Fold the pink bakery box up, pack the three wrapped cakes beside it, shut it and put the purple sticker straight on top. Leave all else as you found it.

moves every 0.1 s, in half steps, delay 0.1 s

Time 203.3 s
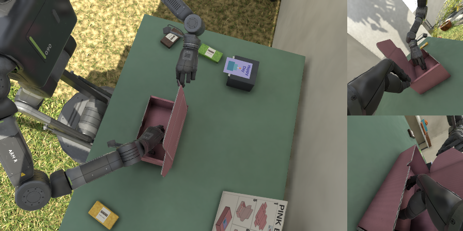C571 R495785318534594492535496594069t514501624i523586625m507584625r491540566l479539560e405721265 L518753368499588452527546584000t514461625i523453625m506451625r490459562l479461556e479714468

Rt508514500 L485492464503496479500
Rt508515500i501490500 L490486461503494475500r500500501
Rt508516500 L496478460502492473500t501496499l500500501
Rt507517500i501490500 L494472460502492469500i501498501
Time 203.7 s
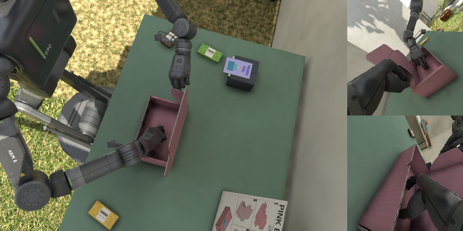C571 R495785317534593491535496593067t515503624i523586625m507584625r491540566l479539560e405721265 L515751361515587454531540586000t514461625i523453625m506451625r490460563l479461556e479713469

Rt507517500 L489472463501494467500r500500501
Rt507516500 L487474463501494467500
Rt507515500 L486476462503492467500
L492482457506492473500
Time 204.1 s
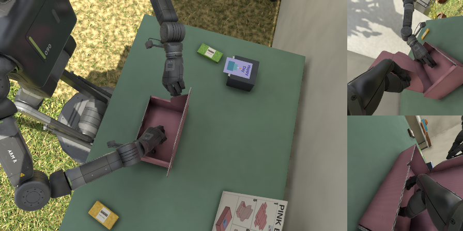C571 R495785317535593491535496593057t516511624i523582625m507584625r491540566l479539560e405721265 L513745353538581456535532588000t515460625i524450626m506451625r490460564l478461557e482710469

Rt506510500 L498492456507492479500
Rt505507500i501497500 L508500454507490481500
Rt505503500 L516502455509488481500
Rt504499501i501499500 L526502458506492485500
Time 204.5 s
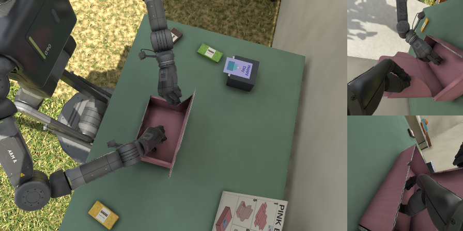C571 R495785317535593491535496593048t517520624i523580625m507584625r491540566l479539560e405721265 L513743344553576463533522592000t515460625i524450626m506451625r490460564l478461557e483714461

Rt504496501i501500500 L533500463501496492500
Rt504494501i501501500 L539500474499500496500
Rt504491501i501501500 L540498484
Rt503490501i501502500 L537500489i499501499
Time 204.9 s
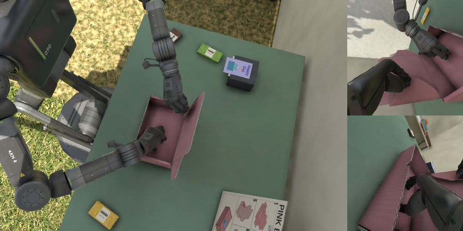C571 R495785317535593491535496593047t517520624i523580625m507584625r491540566l479539560e405721265 L520743338559573465532518593000t515460625i524450626m506451625r490460564l478461557e485716452

Rt503488501i501504500 L529502492t500496499
Rt503486501 L520502495
Rt503485501i502506501 L512502498t501495498r500500499
Rt503483501i502506501 Ll501500499
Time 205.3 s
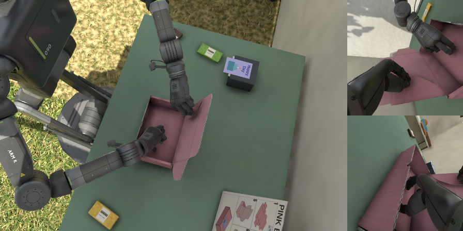C571 R495785317535593491535496593049t516519624i524580625m507584625r491540566l479539560e405721265 L525743337558573465532518593000t515459625i523450625m506450625r490460564l478461557e487714450

Rt503482500i502506500 L506502497r500499498
Rt503481500i501507500 Ll500499498
Rt504482500i501507500 Lr500499498
L488500504
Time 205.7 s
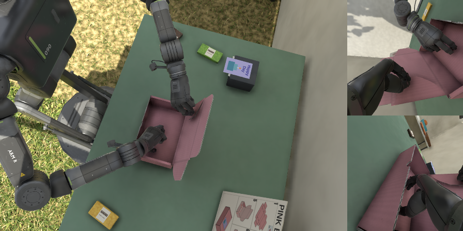C571 R495785318535593492535495593057t515512624i524583625m507584625r491540566l479539560e405721265 L525743336559573465532518593000t515459624i523450625m506450625r490459562l479460556e487714450

Rt505485499i501506500 L467498509
L456500516m500502499
Rt506490499 L455502525500500502500
Rt506493500 L465502535497504510500
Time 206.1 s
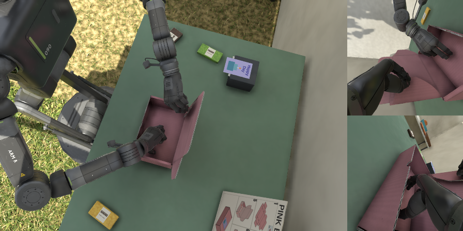C571 R495785318535593492535495594067t514503624i524586625m507584625r491540566l479539560e405721265 L518743339559573465532518593000t515459624i523450625m506450625r490458561l478460555e485716453

Rt506497500i501502500 L474500546497508519500
Rt507500500i501500500 L489504552493512525500
Rt507503501i501499501 L501508552492512529500
Rt507505501i501497501 L512512545492508529500
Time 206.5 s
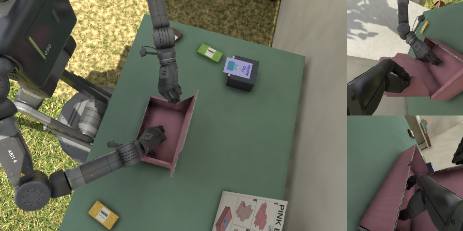C571 R495785317534593492535495593072t514500624i524589625m507584625r491540566l479539560e405721265 L512743349545579459535526590000t515459624i523450625m507450625r490458561l478460555e483712463

R496520499t507507501 L516516530495506525500
R495502497t507509500i500496500 L516518524497506525500e499492508
R496484499t507510500i500495500 L515518522497504525500
R498480500t506510500i500494500 L510522531498506529500
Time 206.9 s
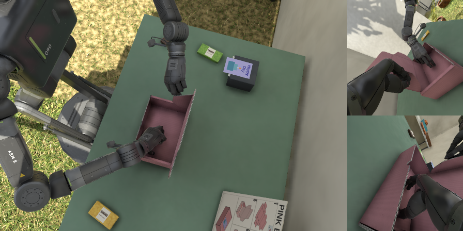C571 R494784317533594492535496594065t518505624i524586626m507584625r491540566l479539560e405721265 L515747356528585455533536587000t515459624i523450625m507450625r490458561l478460555e483707469

Rt498504501i500499500 L502528540501508532500
R498494502t495500500 L498518531499506524500
Rt495498500
Rt497498500
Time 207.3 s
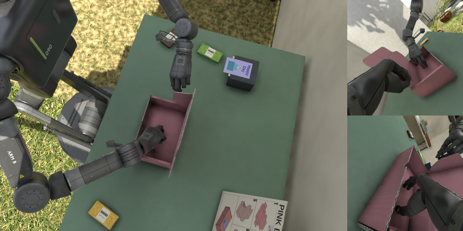C571 R494782317533594492535496594059t517511624i524584626m507584625r491540566l479539560e405720264 L515752362510588453529543586000t515459624i523450625m507450625r490458561l478460555e481710470

hold
hold
hold
L496498503
L494496503
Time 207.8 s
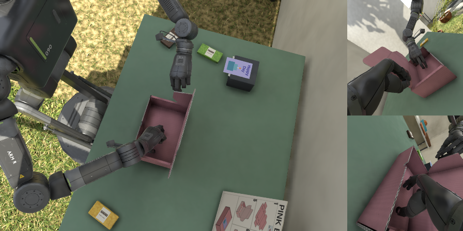C571 R494782317533594492535495594060t515509624i524584625m507584625r491540566l479539560e405720264 L515752362510588453529542586000t515459624i523450625m507450625r490458561l478460555e481710470

hold
hold
hold
R497454494501500508500t500504500i500496500m500496500 L462496499509496489500t500498499i500501500m499500500
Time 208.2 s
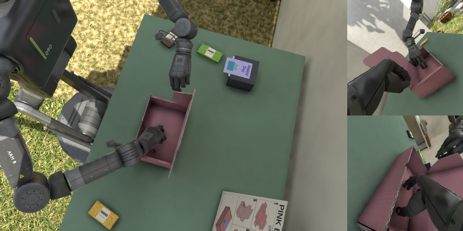C571 R494782317533594492535495594060t515509625i524584625m507584625r491540566l479539560e405720264 L515752362510588453529542586000t515459624i523450625m507450625r490458561l478460555e481710470

R496412486502500514500t500505500i500495500m500495500 L425496496517492479500t500509501i502489502m500488502r500501502l501500501
R494404475506500517500i500495500m500495500 L421496483521492479500t500525501i502475501m501474501r500500502l500500502e522450511
R489424467511500521500t500504500i500495500m500495500 L439504468522492485500t500530500i502470500m500473500r500500502e531472475
R489440451517500522500t499504500i500495500m500495500 L459512449525490488500t500523499i499481499m500481499r500500502l500500502
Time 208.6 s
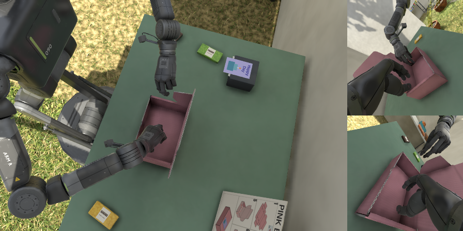C571 R493767313524597495535496593051t516513625i524579626m507579625r491540566l479539560e406714260 L502752361523591465530528591026t515474625i525433627m507432626r490459562l478460557e483703474

R489456433521498523500t499504500i500495500m500495500 L471522437527486490500i498488499m499488499
R484472415527496518500t500504500i500494500m500495500 L482534432523486493500r500500502
R478488404527496508500t500504500i500494500m500495500 L491546437519490493500m500496500r500500502l500501501
R480492402528496500500t500504500i500494500m500495500 L498560446512494496500
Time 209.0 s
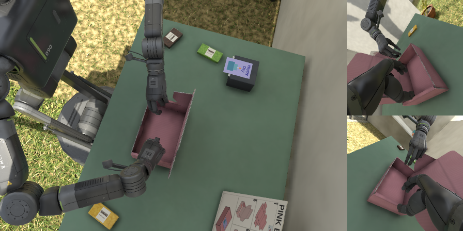C571 R490759298510599512535485593039t515518625i524572626m506573625r491540566l479539560e405708256 L497758348531594484523509597059t515491624i524417626m506416625r490459565l478460558e488708458

R492488402528496498500t500505500i500494500m500495500 L503576453506496497500r500501501
R511480406526496500500t500505500i500494500m500495500 L509584460l501500501
R530474413522496501500t500505500i500494500m500495500 L513584462
R535474432518496499500t500505500i500494500m500495500 L510568472
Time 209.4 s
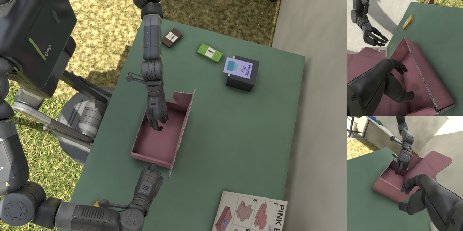C571 R490756277510594532532466588027t515524625i524565626m506566625r491540566l479539560e405708256 L498775338532594489520504598060t515491624i524416626m506416625r490460566l479461559e486717444

R531484465512498500500t500505500i500494500m500495500 L502538488
R527494488508500501500t500505500i499494500m500495500 L500514500
R523496495506500499500t500506500i499494500m500495500 L498508502
R523496493504498499500t500505500i500494500m500495500 L499508504
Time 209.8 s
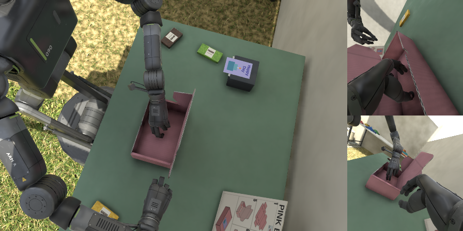C571 R496754270510590542531457585014t515529625i524557626m506560625r491540566l479539560e419707261 L500783334533594489520504598060t515491624i524416626m506416625r490460566l479461560e484721439

R525498492504498499500t500506500i500494500m500495500 L498508502
R527498492506500499500t500506500m500495500 L500508502
R520496495504500501500t500506500m500495500 L498508502
R508494501t500506500m500496500 L498512502
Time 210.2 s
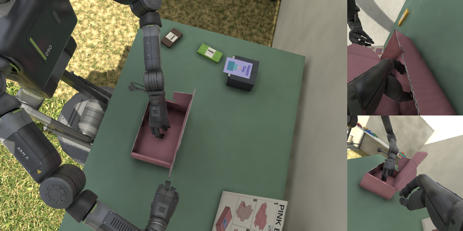C571 R502753268510588546530453583001t515537625i524551626m506554625r491540566l479539560e433703267 L500785334533594489520505598060t515491624i524416626m506416625r490460566l479461560e483721438

R498496502500500500500t500506500 L499516504
Rt500508497i499496498m499496498r500500499l500500499 L499516504
Rt501514495i498493497m499493497r500500498l500500498 Lt501499501
Rt501511495i498494497m499494497r500500497l501500497 Lt502498501i502498500
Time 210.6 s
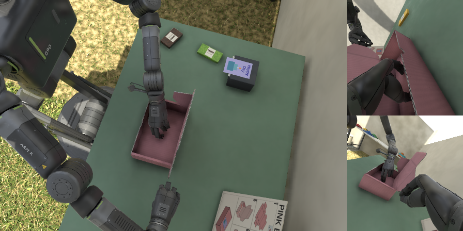C571 R502753268510588547530453583000t515542624i524550625m506551625r491540566l479539559e439699270 L499785334533594488520505598061t513492624i523417625m506416625r490460566l479461560e483722438

Rt501506498i499497499m500497499r500500497l501501497 L501516506
Rt501503499i500498499m500499499r500500497 Lt503497501i502497500
R502498502r500500497l500500498 L501516506500502502500
R506498513r499501498l500500498 Li502497500
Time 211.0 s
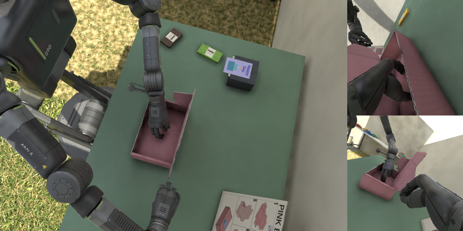C571 R502753268510588547530453583000t515542624i524550625m506550625r491540562l479540556e439699270 L499785334533594489520504598061t514492625i523417625m506416625r490460566l479461560e483722438

R510498529498500502500l500501499 Lt503497500i502497500
R507500533 Lt502498500i501500500m500501500
R506498527m500498500r500501500 Lt501494500i500503500m500504500r500500498l500500498
R493498519499500496500 Lt501492500i500504500m500504499r500500497
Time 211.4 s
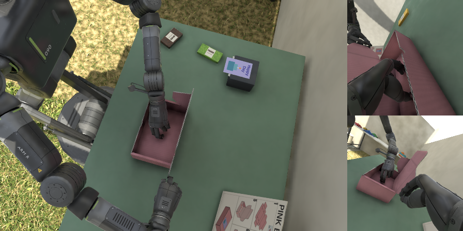C571 R504753273509589546531454583000t515542624i524550625m506550625r490541560l479540555e433704268 L499785334533594489521504598061t514492624i524417625m506416625r490460566l479461560e483722437

R476496516499500492500e435520467 Lt501493500i500503500l500500497
R464496517496500488500 Lt501494500i500502500m500499500r500500497
R461496522496500486500 Lt501496500i500501500r500500497l500500498
R467496525498500486500m500499499 Lr500499498l500499498
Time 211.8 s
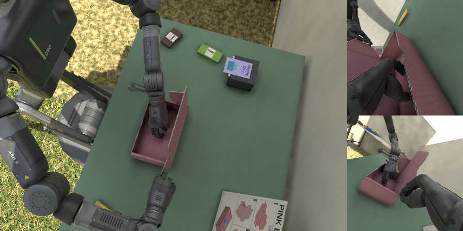C571 R498753277514589544528454584000t515542624i524550625m506549625r490541561l479541555e421708262 L499785334533594489521504598059t514492624i523417625m506419625r491460562l479461556e483722437

R473496526498500486500t500504499 Lt502497500i501500500m500499500l500500499
R480498531496500484500 Lm500499500r499499501l500500501
R485496534494500485500 Lt502497500
R494492541490502483500 Lm500499500r500500502l500500502
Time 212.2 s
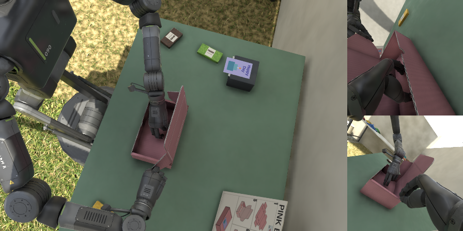C571 R493753282524588541523454586000t515541624i524550625m506549625r490541561l479541555e408711259 L499785334533594489521504598061t514493624i523417625m506417625r490459562l478460556e483722438

R506488542487504482500 Lt501497500
R512484541485506480500 Lr500500502
R517476538485506478500 Ll501500501
R515472536483506476500 Li501499501
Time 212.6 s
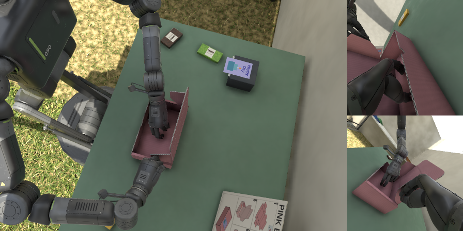C571 R495750289537587531520459589000t515541624i524550625m506549625r490541561l479541555e400712257 L499785334533594489521505598061t514493624i523417625m506417625r490459564l478460557e483722438

R511474535482508474500 Lt501498501
R507474537480508473500e470486488
R506474540480506473500 Li501499500
R512482541481508478500 Lr500501501
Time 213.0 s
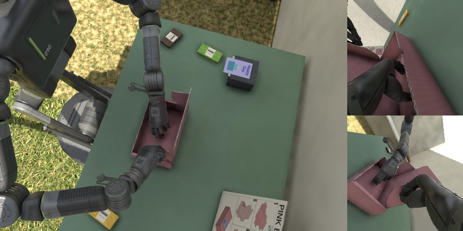C571 R497744296555582517518468593000t515541624i524550625m506549625r490541561l479541555e394710255 L499785334533594488521505598061t513492624i523417626m506417625r490459564l479460558e483722438

R518492542482508484500 Lt502497500i501500500
R526498539482510488500 Lr500500499
R533502534484510490500
R540502525489506491500
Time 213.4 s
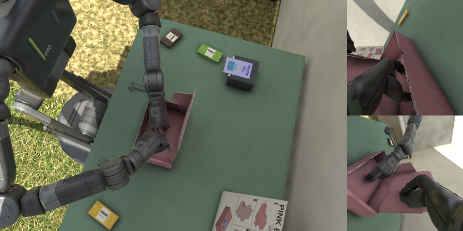C571 R502742304565576502522479595000t515541624i524550625m506549625r490541561l479541555e394709255 L499785334533594489521505598061t513492624i523417625m506417625r490460564l479460558e483722438

R545500516493502493500 Li501500500
R547498503 Lt502498500
R544498494
R535500491
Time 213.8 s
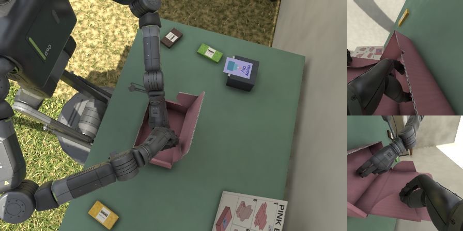C571 R511742306568573498522482596000t515541624i524550625m506549625r490541561l479541555e402712258 L499785334533594489521505598061t513492624i523417625m506417625r490459564l479460558e483722438

R529500492 Lr500500501
R520500495
R510500499
hold
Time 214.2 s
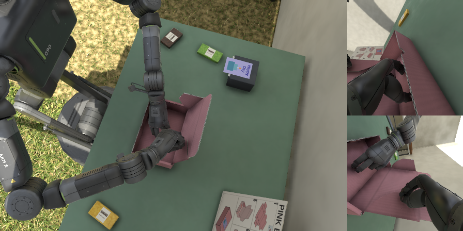C571 R516743305568573498522482596000t515542624i524550625m506550625r490541561l479541555e406713259 L499785334533594488521505598061t513492624i523417625m506417625r490460565l479460558e483722438

R504500499
hold
R506500499 Ll500501501
hold
R502498502
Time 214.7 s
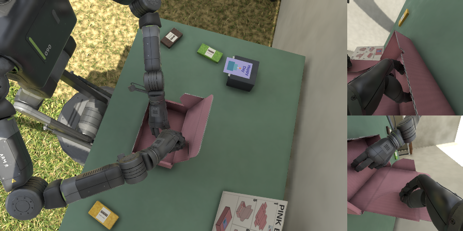C571 R516743304568573498522482596000t515542624i524550625m506550625r490541561l479541555e407713260 L499785334533594488521505598061t513492624i523417625m506417625r490460565l479461559e483722438

R487498506
R467498511
R453500511
R450502505
